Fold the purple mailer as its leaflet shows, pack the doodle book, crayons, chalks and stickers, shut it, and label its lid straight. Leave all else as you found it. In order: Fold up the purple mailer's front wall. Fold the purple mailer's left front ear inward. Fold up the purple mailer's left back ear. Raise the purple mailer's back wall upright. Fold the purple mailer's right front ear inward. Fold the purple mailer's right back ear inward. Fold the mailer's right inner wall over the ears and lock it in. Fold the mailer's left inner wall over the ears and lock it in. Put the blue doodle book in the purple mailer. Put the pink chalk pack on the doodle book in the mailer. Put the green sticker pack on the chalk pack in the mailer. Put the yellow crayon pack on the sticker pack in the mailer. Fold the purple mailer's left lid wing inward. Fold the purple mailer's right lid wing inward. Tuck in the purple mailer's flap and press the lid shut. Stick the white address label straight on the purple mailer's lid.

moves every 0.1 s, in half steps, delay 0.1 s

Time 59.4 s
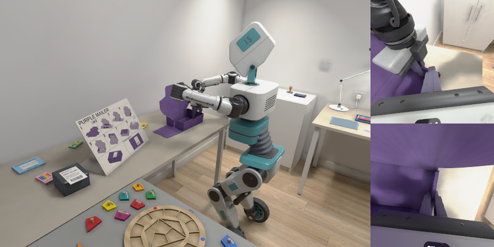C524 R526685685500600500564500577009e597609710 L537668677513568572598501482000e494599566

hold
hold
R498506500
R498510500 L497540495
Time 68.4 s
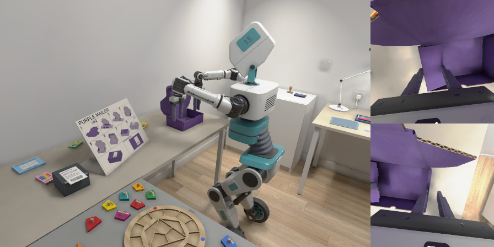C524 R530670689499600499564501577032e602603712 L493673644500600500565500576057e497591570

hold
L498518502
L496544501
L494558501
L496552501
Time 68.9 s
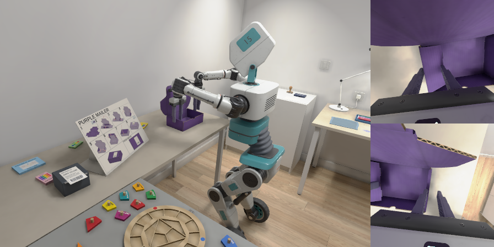C524 R530670689499600499564501577032e602603712 L493677644500600500565500576056e497593571

L494534499500498500483
L489516493
L485506486500500500465
L482502481e499492485
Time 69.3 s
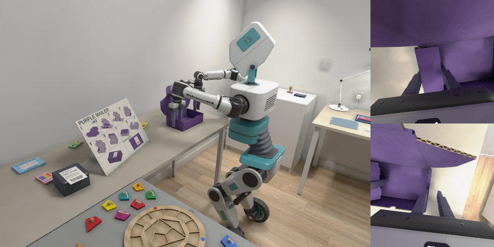C524 R530670689499600499564501577032e602603712 L491684643500600500565500576038e495597570

R502522500 L490498491500502500490e500492490
L493498494500502500490
L495500497500500500490
L498500500500500500492
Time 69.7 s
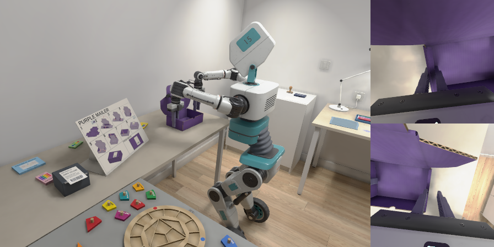C524 R530670689499600499564501577032e602603712 L490684641500600500565500576017e495597569

L500500502498500500493
L502500502500502500494
R497502493502496500468 L501500504500502498495
R490468479504488509500
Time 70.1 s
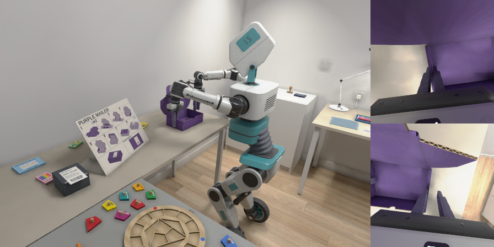C524 R530670688499600499564501577032e602603712 L489684640499600499565501576009e495597569

R475448449505474522500
R457458416507458532500
R446480395508450539500
R443488391507450543500
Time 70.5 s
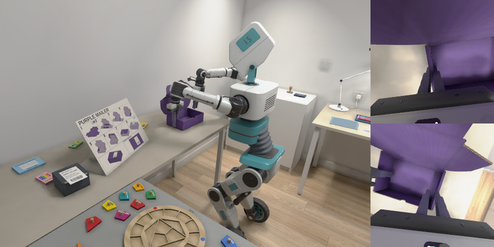C524 R522662675480598502543507590000e601599711 L489684641500600499565500576008e495597569

R445492389507448543500e486504491
R448492388507448543500e480510487
R447500391505448542500e480522489 L500500500
R445512399505448542500
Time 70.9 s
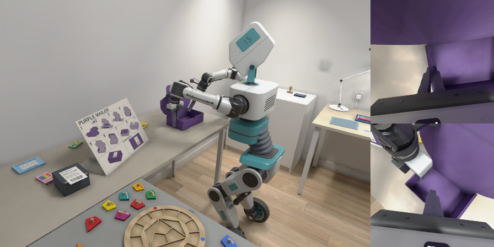C524 R512660653454588495507509599000e597600708 L489684641500600499565500576008e495597569

R452522415506454538500
R459530435503464531500
R472532461501478521500
R487530485
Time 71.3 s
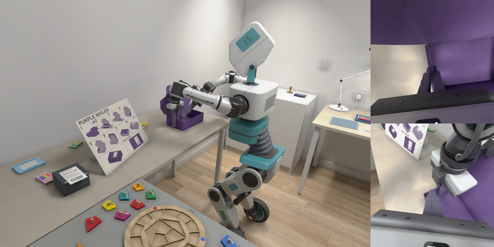C524 R500665633434572478469501595000e592610705 L489684641500600499565500576008e495597569

R496528499
R501530504500500498500
R503532507
R502538509
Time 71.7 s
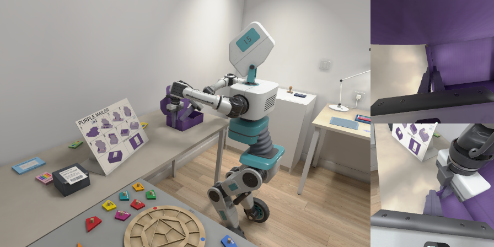C524 R499668631432569476466500594000e592613706 L489685640499600500565500576008e495597568

R504542509
hold
hold
R501542506 L502498500498500498507
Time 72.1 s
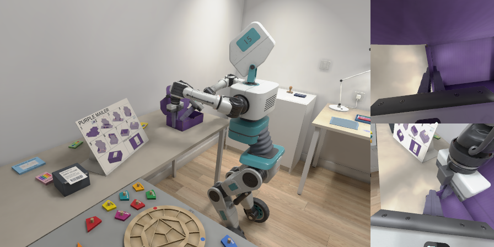C524 R499668631431568475466500594000e593614706 L489685640499600500565500576008e495597568

L500502498
L500510498
R501542504 L500516498
hold
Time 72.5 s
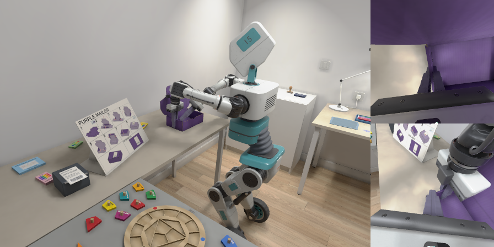C524 R499668631431568475466500594000e593614706 L489685640500600500565500576009e495598569

R501540504
L500512498500500500507
hold
hold
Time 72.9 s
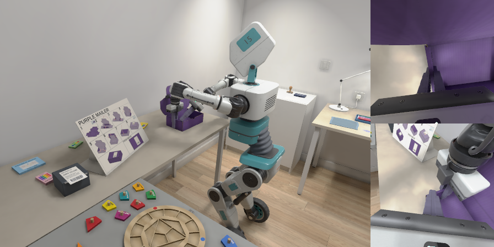C524 R499668631431568475466500594000e592614706 L489686640500600501565500576009e495598568

L500512498498500500500
hold
hold
L500510498498500500523
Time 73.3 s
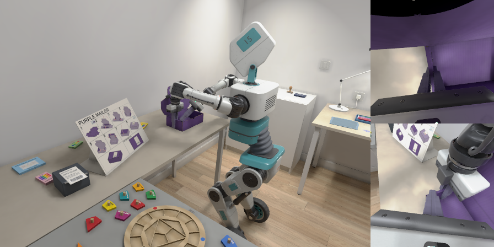C524 R499668631431568475466500594000e592614706 L489686640500600500565500576009e495598568

L500506498
R501534504 L500502498498498500500
R501524504 L500500498
R501510504 L500494500
R501494504 L500466502
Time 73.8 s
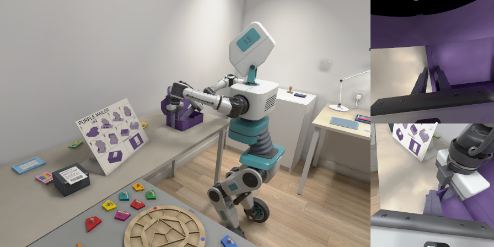C524 R499668631432569475466500594000e592613706 L489686640500600500564500576032e495597568

R504480509501504494500 L500434502
R520464531499516485500 L500418502
R541460554496530474540 L498424500e510464494
R555474572495540468500 L489458487e505478487
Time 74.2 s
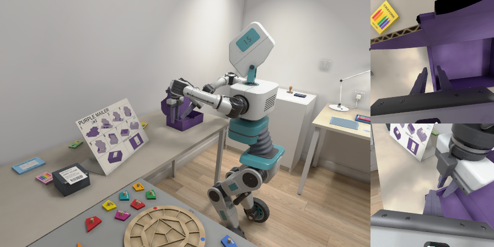C524 R503663636437575481474503597000e594606707 L489671641500600500564500576032e497590567

R561492582496544464500 L481494477e499498479
R563500586494544464500 L486516482e495508487
R564502588494544464500 L495524495e497508497
R566500589494544462500 L500528502
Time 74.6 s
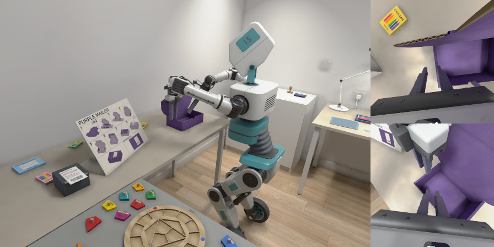C524 R514660651451587493504510599027e599601710 L486669637500600500564500576032e496590564

R565500584492544461500 L500534500
R561502584492544461500 L500542500
R556504580494544462500 L500550500
R546504568494544462500 L500550502
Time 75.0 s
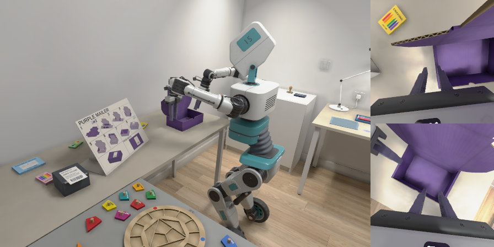C524 R531659672480598501543508590040e606597714 L486670637500600501565499576031e496591563

R535504553495542466500 L500548500
R517504533497526479500 L498536500
L498524500
L500522502
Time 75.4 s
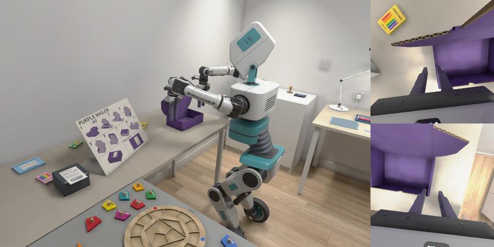C524 R538660681499600500565501576040e606597713 L486670637501600501565499576032e496591564

R496502499 L498522500
hold
hold
R496502501500500498500
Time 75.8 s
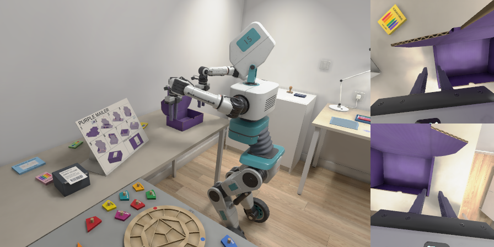C524 R538660681500600500565500576040e605597713 L486670637500600501565499576032e496591564

hold
R501490515506500508540 L498500500
R507468543516500520540e551472520 L498464500
R514448565522498530540 L500420502
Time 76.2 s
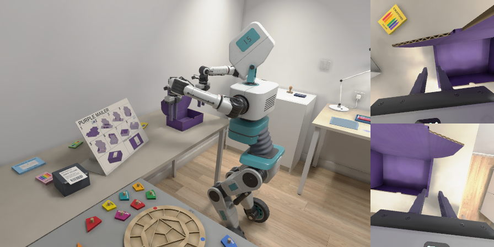C524 R538658683496600504565500576040e606596713 L486669637501600500565500576032e496591564

R520434576526498530540 L502388502e518452502
R518430582526498530540 L502384500e520450502
R517430586526498530540 L500386500e521456505
R518432584526500530540 L500400500e521464509
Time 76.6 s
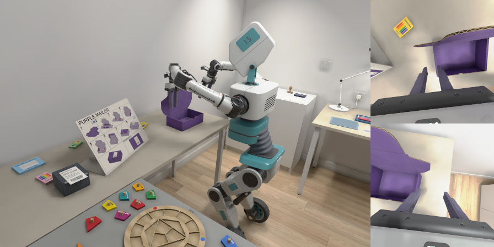C524 R542641703469592525563500577095e629589720 L486642637500600500564500576032e501580564

R519434580526500530500 L502416500e518470512
R515442571526498530500 L500446500e512480509
R511452558526498530500 L500478500
R508468539519500523500
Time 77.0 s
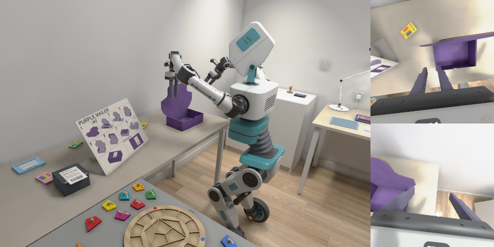C524 R545629717451578539563500578116e643590722 L486629637500600500565500576032e503576566

R504486517
R502498502502500502500
hold
R500502500 L500500500
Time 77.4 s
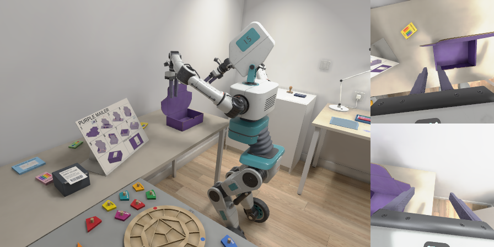C524 R546626721445571544562500578116e650593723 L486629637500600500565500576032e504575566

R500498500 L500496500
R500488500e498486500 L500488500e500488498
R500474500e498472500 L500474500e500472498
R500462500e498462500 L500462500e500462498
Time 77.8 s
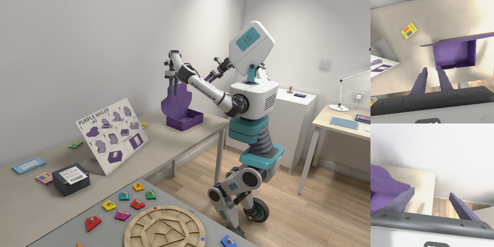C524 R546624721445571544562500578116e650592723 L486627637500600500565500576032e504574566

R500454500e498456500 L500454500e502458500
R500448500e498454500 L500448500e502456502
R500452500e498456500 L500450500e502456500
R500458500e498458500 L500458500e500458500
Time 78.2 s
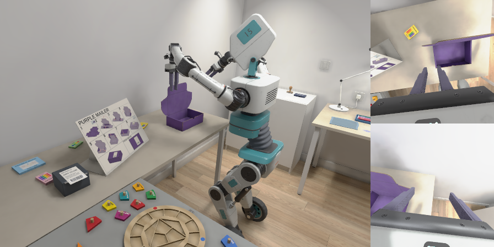C524 R546612721445571544562500578116e650580723 L486615637500600500565500576032e504562566

R500462500e500458500 L500462502e500460500
R500462500e500458500 L500462500e500460500
R500462500e500460500 L500462500e500460498
R500460500e498460500 L500460500e500460498
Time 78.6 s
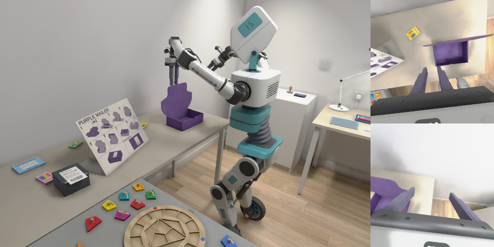C524 R546603721445571544562500578116e650570723 L486606637500600500565500576032e504553566

R500460500e498460500 L500460500e500460498
R500460500e500460500 L500460500e500460498
R500460500e500460500 L500462500e500460500
R500466500e500462500 L500466500e498462498
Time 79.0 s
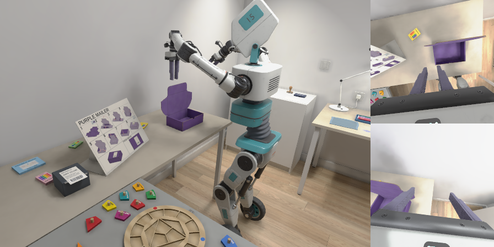C524 R546595721445571544562500578116e650564723 L486598637500600500565500576032e504546566

R500478500e500468502 L500476500e497468497
R500492500 Le497484497
hold
hold
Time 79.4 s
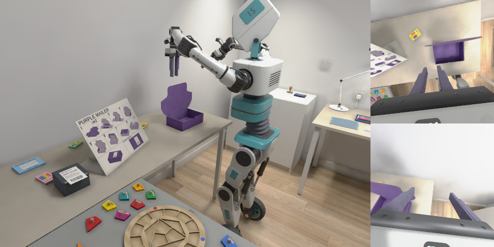C524 R546591721445571544562500578116e650557723 L486594637500600500564500576032e503540566

hold
hold
hold
B500500503
B500500509
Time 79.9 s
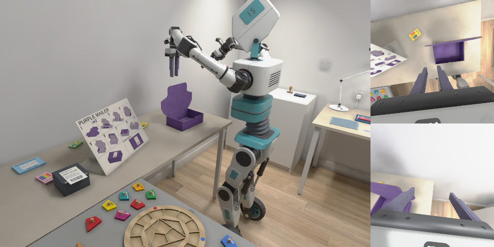C524 R546591721445571544562500578116e650557723 L486594637500600500564500576032e504540565

B500500516
B500500523
R498498500 B500500530
L498500498 B500500537
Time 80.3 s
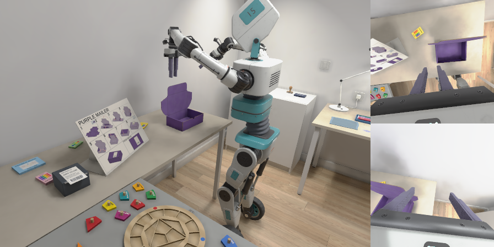C524 R540591718443571541559500581116e644557724 L484594631500600500561500579032e505540561

R498500498 B500500543
B500500548
B500500553
B500500559
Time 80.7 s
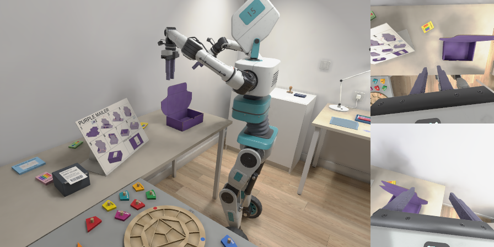C524 R525591706438571533548500588116e627557727 L480594613500600500550500587032e510540546

B500500564
R498498498 B500500568
L500500498 B500500571
B500500575
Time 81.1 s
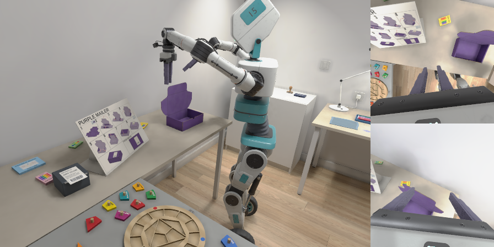C524 R502591683432571519527500596116e593557725 L479594582500600500529500596032e526540521

R500500500 B500500577
B500500579
L500498500 B500500581
B500500582
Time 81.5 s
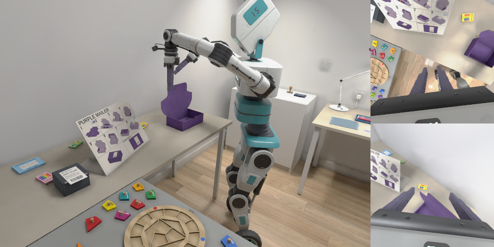C524 R483591652430571502503500600116e561557715 L486594549500600500505500600032e546540500

B500500581
B500500581
B500500580
B500500579
